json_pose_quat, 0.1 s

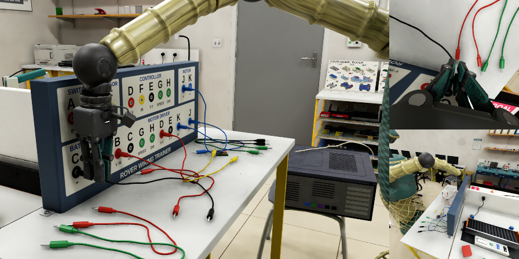R 740 315 941, 5 1 -100, 0 100 1, 8. Camera 225 888 1233, 42 -87 -25, -90 -44 1
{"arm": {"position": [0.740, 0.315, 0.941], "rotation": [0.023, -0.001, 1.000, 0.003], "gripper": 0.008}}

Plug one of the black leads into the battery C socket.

{"arm": {"position": [0.760, 0.312, 0.942], "rotation": [0.028, 0.001, 1.000, 0.003]}}
